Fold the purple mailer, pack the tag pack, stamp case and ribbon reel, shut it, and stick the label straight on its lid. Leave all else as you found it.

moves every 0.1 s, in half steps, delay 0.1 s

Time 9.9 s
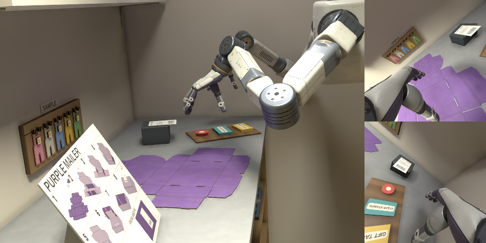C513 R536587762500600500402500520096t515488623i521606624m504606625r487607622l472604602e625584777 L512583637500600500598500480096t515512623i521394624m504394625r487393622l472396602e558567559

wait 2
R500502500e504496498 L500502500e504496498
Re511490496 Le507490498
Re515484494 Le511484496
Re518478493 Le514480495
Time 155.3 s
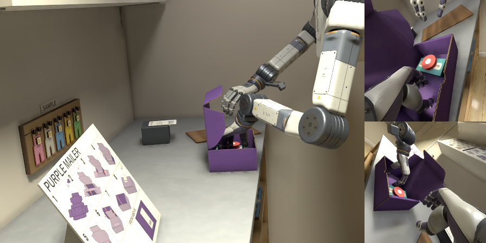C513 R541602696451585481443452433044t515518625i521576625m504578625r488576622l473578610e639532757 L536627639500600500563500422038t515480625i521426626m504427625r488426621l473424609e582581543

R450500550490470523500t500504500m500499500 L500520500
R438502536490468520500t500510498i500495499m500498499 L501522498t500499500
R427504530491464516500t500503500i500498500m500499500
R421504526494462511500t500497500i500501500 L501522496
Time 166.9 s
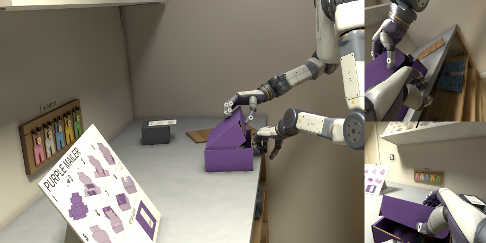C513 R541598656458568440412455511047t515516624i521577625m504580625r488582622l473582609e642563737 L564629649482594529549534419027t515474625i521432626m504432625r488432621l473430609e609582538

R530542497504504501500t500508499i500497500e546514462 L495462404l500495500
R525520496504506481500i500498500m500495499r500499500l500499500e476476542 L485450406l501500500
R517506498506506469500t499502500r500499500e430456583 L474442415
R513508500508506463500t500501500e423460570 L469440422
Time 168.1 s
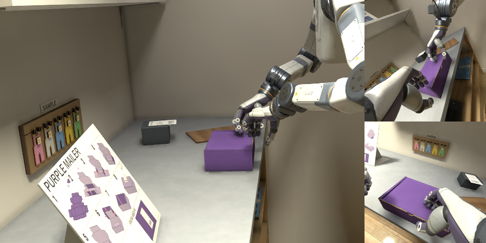C513 R550608654493590456401498512047t515516625i521578625m504578625r488576621l473580609e627560741 L553602607483594529549534419036t515479625i521428626m504427625r488427621l473425609e597547496

Rr499500501
hold
Rr499500501
hold
Rr499500500
R500496500500492500500t500503499i500499500r500498500l499497500 L483496502498508499500t500496500i500502500m500501500r500503500l500503500
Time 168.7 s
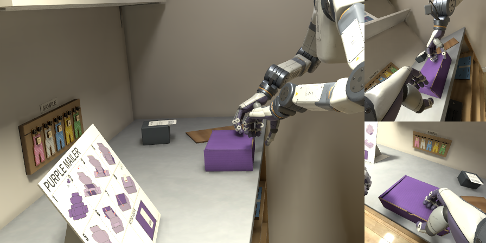C513 R550608654494590457401500512047t515516625i521578625m504578625r488577621l473580609e625560741 L553602607483594529549534419036t515479625i521428626m504427625r488427621l473425609e597547496

R500480500502480504500t501509499i500496500m500498500r500499500 L455488506491520498500t501489498i500506499m500503499e423478502
R496464502503468510500t501513498i500494500m500497500r500496500l500496500 L428482509485528496500t500495500i500505500m500505500r500505500l500505500e396474512
R492458504504464511500t501515497i500492499m500495499l500497500 L420482513481532496500t500501500i500501500m500502500e395480524
R492456507504462511500t499498501i500498500m500497500r500497500l500497500 L423486522482534494500t500496499i500502499r500505500l500505500e400492537
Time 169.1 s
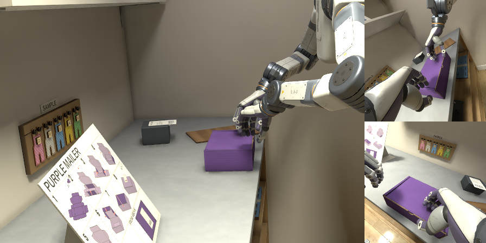C513 R550605654497591458400497500036t516524623i521574625m504576625r488575621l472577609e623556744 L546600608487596526540529413025t515472624i521433625m504430625r488431621l473428609e585544497

R492456511506462512500t499496501m500500501 L431492536482536494500t500498500i500503500m500503500r500503500
R486462522508462516500t500502500i500498500m500499500 L437500548482536494500t500497500i500503500m500504500r500503500l500503500
R474470538510464517500t500499500i500501500m499500500 L441506556484536495500i500502501m500504500
R463478560510468517500t500504500i500498500m500498500 L441510558484536495500t500497500i500501500m500501500
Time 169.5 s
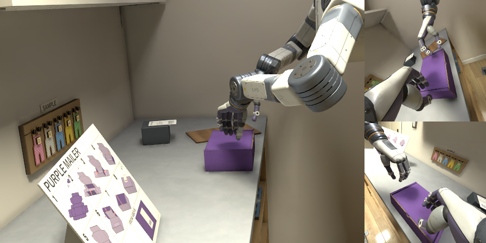C513 R549597657499593462404489474031t515527623i521571625m504574625r488572621l472574609e618546751 L532599613495599515519516403021t515471624i521435625m504434625r488435621l473433609e566545506

R450486580508476519500t499494501i500501500 L444510558484534495500t500500501i500501500m500502500
R444494591508484523500i500501501m500498500 L452508551485530496500t500495499i500504499
R442498597506494525500t500495501 L463506540488522499500t500501500i500501500
R445500596505500526500 L474504528491516498500i500499500
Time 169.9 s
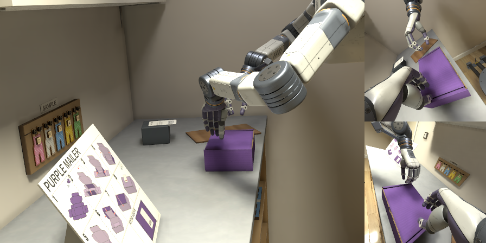C513 R539594671493594468412479457032t515524624i521571625m504572625r488572621l472574609e617532757 L521601624501600505496505400017t515469624i521437625m504436625r488436621l473434609e550548523

R444500598503506530500 L482504521493512500500
R444502595502508531500 L486504515496508499500
R442502597502510531500 L492502507
R442502597502510531500
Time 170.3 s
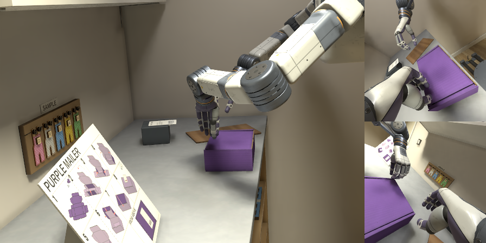C513 R527594690474592470417463458034t515522625i521572626m504571625r488572621l472574609e621526759 L517602629502600500486500401018t515470624i521436625m504437625r488436621l473434609e544548532

R444502595500510533500
R444502595499510534500
R444504595499512534500
R444510588498514536500
